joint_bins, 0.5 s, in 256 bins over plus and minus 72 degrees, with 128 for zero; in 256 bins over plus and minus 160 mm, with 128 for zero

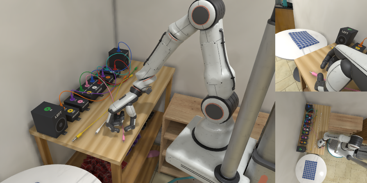R joints 0 13 137 -94 -53 94, 419 185 870, -30 29 -91, 67 74 2, 6, tips 24 47 154, 25 87 157, 9 62 105, -14 57 94, -31 55 84. Torso joints 503. Base. Camera -112 773 1620, 50 -67 -55, -80 -60 1

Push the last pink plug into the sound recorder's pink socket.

126 129 128 128 128 126 13 128 128 128 128 128 128 128 128 128 128 128 128 128 128 128 128 128 128 128
